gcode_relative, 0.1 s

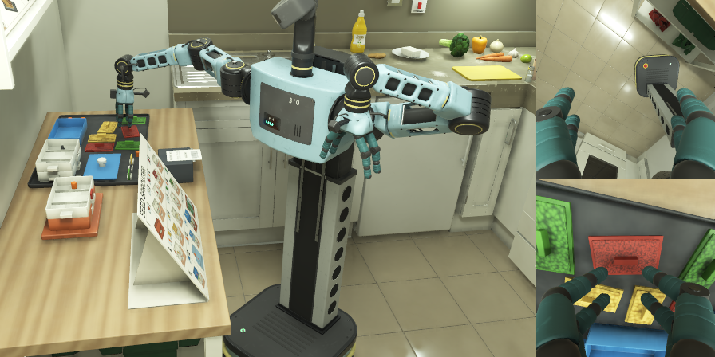R 127 -767 55, 10 -6 -99, 51 86 1, 38, tips 18 -27 131, 19 27 131, -19 27 131, -19 -27 131. L 259 309 325, 0 0 -100, -8 -100 0, 112, tips 19 66 131, 19 -66 131, -19 -66 131, -19 66 131. Base. Camera 1303 895 927, -68 -54 -49, -64 77 4

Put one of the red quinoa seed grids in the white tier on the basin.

T1 G91 G1 X-0.1 Y0.0 Z-5.8
